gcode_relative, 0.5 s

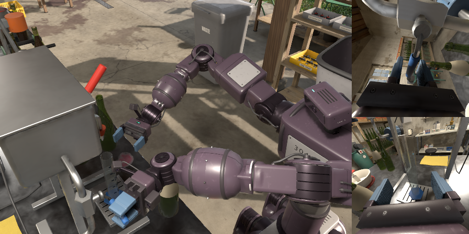R 616 -496 1115, 91 40 -8, 40 -91 1, 89. L 829 -103 1300, 95 31 -1, -1 2 -100, 34. Camera 963 303 1913, -46 -63 -62, -81 59 0

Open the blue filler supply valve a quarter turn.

T1 G91 G1 X0.1 Y0.0 Z0.0
T2 G91 G1 X4.3 Y1.1 Z-1.9 A-1.5 B-0.3 C-0.1 S0.2
